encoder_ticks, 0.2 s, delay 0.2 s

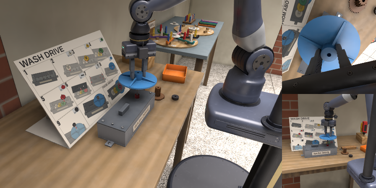R joints -31 28 88 0 64 76, 431 224 166, 0 -1 -100, -71 -71 0, 33. Torso joints 496. Base. Camera 154 855 493, 33 -79 -51, -91 -41 4
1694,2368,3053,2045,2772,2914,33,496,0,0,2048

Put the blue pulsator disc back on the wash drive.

1692,2383,3065,2045,2745,2916,0,496,0,0,2048
